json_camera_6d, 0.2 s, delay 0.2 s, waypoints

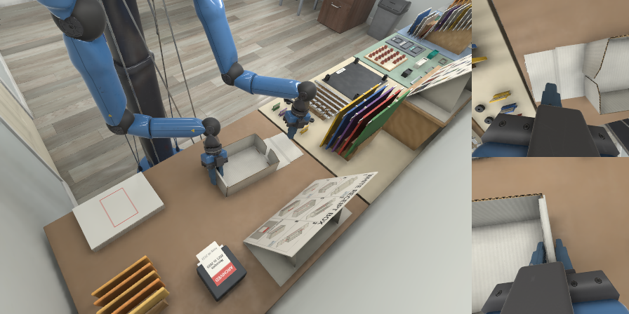R -77 94 1013, 8 91 40, -82 28 -50, 23. L 240 -96 1091, -10 66 74, -96 12 -24, 0. Base. Camera 914, 7 -58 -81
{"right": {"position": [-0.077, 0.094, 1.013], "rotation": [0.568, 0.288, -0.771, -0.819, 0.284, -0.498], "gripper": 0.023}, "left": {"position": [0.240, -0.096, 1.091], "rotation": [0.250, 0.740, -0.625, -0.963, 0.123, -0.240], "gripper": 0.000}, "base": [0.000, 0.000, 0.000]}

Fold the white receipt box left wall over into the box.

{"right": {"position": [-0.080, 0.099, 1.019], "rotation": [0.575, 0.263, -0.774, -0.814, 0.273, -0.512], "gripper": 0.022}, "left": {"position": [0.289, -0.092, 1.176], "rotation": [0.517, 0.717, -0.468, -0.855, 0.401, -0.330], "gripper": 0.000}, "base": [0.000, 0.000, 0.000]}
